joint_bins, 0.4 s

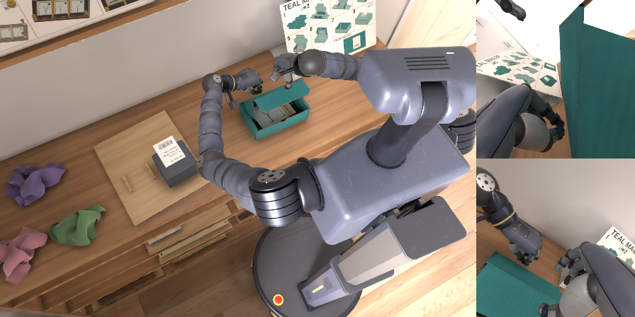R joints 60 17 -62 115 28 -107 67, 501 -9 225, 3 0 -100, 100 4 3, 35, tips 15 12 125, 15 81 125, 7 43 74, -10 40 66, -21 40 59. L joints 43 17 -38 61 -86 66 105, 597 29 66, 5 -41 -91, -10 91 -41, 0, tips 14 -41 124, 18 -51 126, 7 -44 68, -10 -41 61, -21 -40 55. Torso joints 774. Base. Camera -151 394 1171, 41 -15 -90, -37 -93 -1

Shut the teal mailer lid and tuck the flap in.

120 138 119 133 124 143 127 94 128 128 128 128 128 128 128 128 128 128 128 128 128 128 128 126 130 127 134 126 126 134 0 128 129 128 128 127 128 128 128 128 128 128 128 128 128 128 128 128 128 128
